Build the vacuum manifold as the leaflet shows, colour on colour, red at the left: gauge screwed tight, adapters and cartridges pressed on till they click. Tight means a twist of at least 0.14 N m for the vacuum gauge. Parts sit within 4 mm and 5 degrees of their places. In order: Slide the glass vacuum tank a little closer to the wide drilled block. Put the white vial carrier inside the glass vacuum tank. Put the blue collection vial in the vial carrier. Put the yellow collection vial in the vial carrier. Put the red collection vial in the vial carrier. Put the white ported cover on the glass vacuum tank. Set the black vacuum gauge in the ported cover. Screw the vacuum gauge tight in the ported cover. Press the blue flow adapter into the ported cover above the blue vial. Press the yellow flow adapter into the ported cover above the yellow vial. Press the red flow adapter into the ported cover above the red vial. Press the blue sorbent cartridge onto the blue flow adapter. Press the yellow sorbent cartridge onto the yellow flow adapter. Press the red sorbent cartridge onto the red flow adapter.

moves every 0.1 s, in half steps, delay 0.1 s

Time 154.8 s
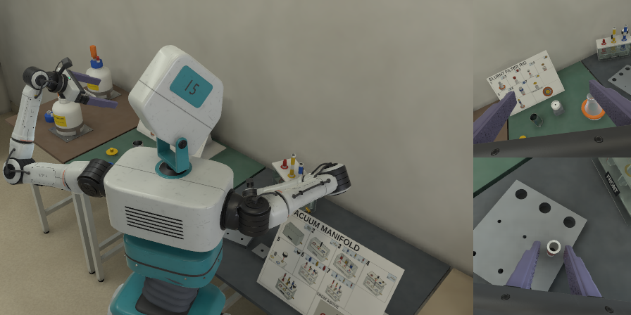C536 R516839622503586551600500493042e575742567 L388723659564551557556520419128e329755588

R501500498500500500460
R501500498500500500460
R500500500500500500460
hold
R500500500500500500464
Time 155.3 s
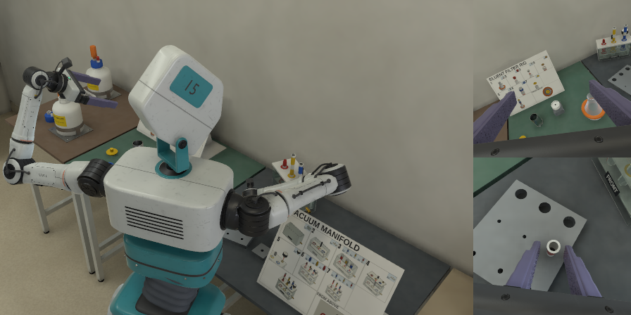C536 R517839622503586551600500493035e575742566 L388723659564551557556520419128e329755588

hold
hold
hold
R500490500
R499470502
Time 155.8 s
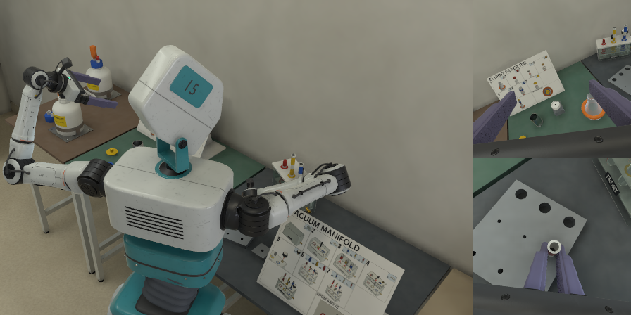C536 R517839622503586551600500493014e575742566 L388723659564551557556520419128e329755588

R509452515
R522442536e503448493
R533436558
R538436567
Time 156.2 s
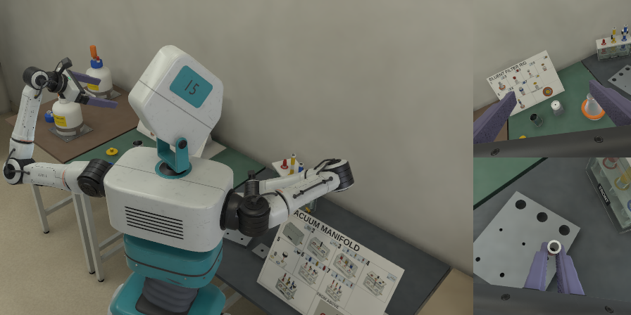C536 R519830626503586551600500493014e576735565 L388723659564551557556520419128e329755588

R540436571
R542436572e497456495
R543434574e490456500
R543434574
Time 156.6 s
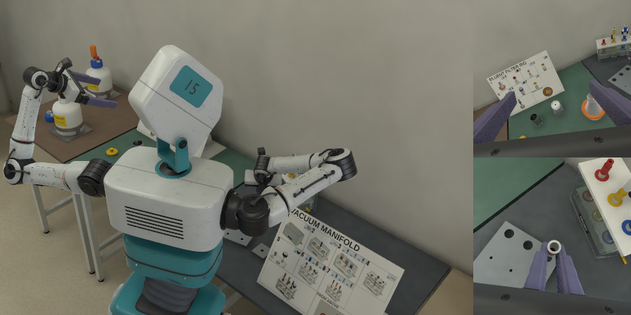C536 R527816641503586551600500493014e576725563 L388723659564551557556520419128e329755588

R542434572
R542434572
R544440576
R545450581
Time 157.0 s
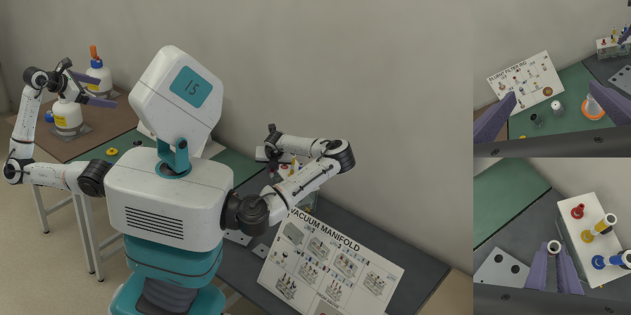C536 R537801657503586551600501493014e574718564 L388723659564551557556520419128e329755588

R549466583
R550486587
R542508572
R526530544
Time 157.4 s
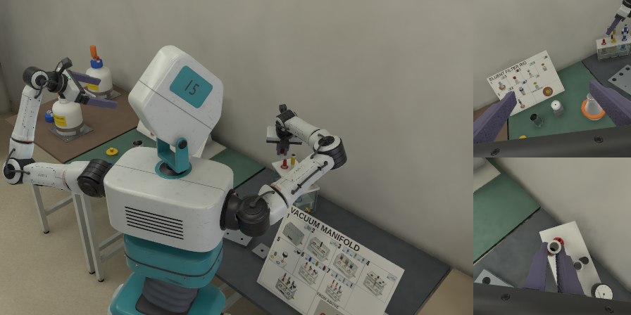C536 R547794675503586550600501493014e568721571 L388723659564551557556520419128e329755588

R513532519
R506518505
hold
hold
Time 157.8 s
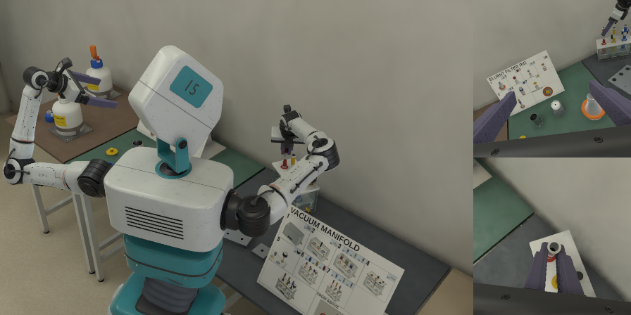C536 R550799681503586551600501493014e566726575 L388723659564551557556520419128e329755588

R500508500e495496506
R500514503
R499514502
R500514500
